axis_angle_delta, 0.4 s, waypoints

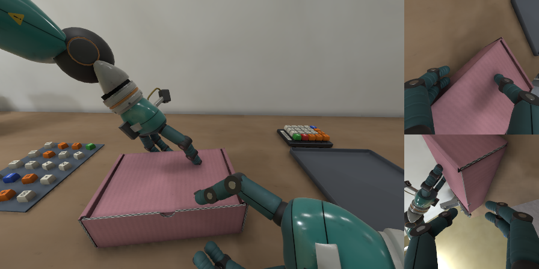R 311 -7 86, 47 79 -40, -56 -9 -82, 50, tips 0 -34 146, 12 33 146, -12 33 146. L 477 51 70, 12 -51 -85, -60 -72 34, 81, tips 0 50 145, 12 -47 147, -12 -48 147. Base. Head 0 28. Camera 199 0 274, 88 0 -47, 0 -100 0

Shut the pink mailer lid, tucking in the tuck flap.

right position: 2.0 -5.0 1.0; rotation: -0.21 0.69 0.69 15.7; gripper: 4.0; thumb: 0.0 0.7 -0.1; index: 0.0 -0.5 0.0; middle: 0.0 -0.4 0.0
left position: 1.0 1.0 3.0; rotation: 0.96 -0.28 -0.06 0.8; gripper: 9.0; thumb: 0.0 0.3 0.1; index: 0.0 -0.6 0.0; middle: 0.0 -0.5 0.0
base: -0.1 0.0 0.0
